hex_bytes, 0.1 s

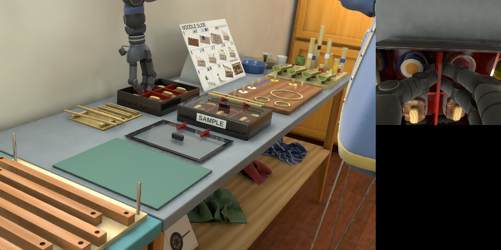R -133 467 1600, 15 99 2, 53 -10 84, 1, tips 0 -12 176, 15 12 179, -15 12 179. Camera 520, 3 35 94, 100 -8 0

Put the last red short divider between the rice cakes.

800800800800800800F548007F07FE80081B7FD8008157FE
